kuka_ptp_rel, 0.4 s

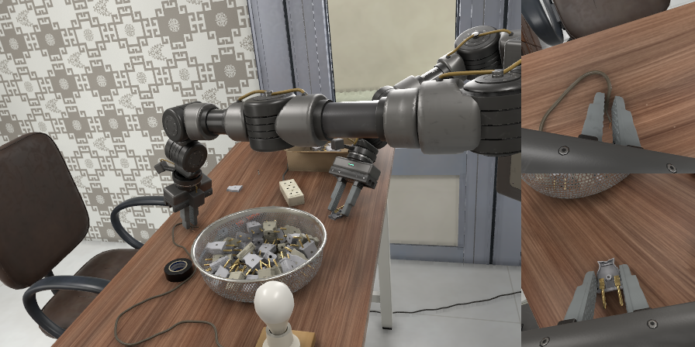R joints 88 -18 -117 62 -20 23 -99, 471 280 767, -19 68 -71, 96 27 0, 30. L joints 86 37 -93 19 -69 5 -92, 673 593 764, 26 7 -96, 25 -97 0, 12. Torso joints 597. Camera -385 848 1335, 84 -37 -40, -46 -88 -14

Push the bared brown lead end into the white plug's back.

R: GRIP(1.1)
L: PTP_REL {A1 -0.01, A2 0.09, A3 0.13, A4 0.17, A5 -0.01, A6 -0.14, A7 0.04}
L: GRIP(0.0)
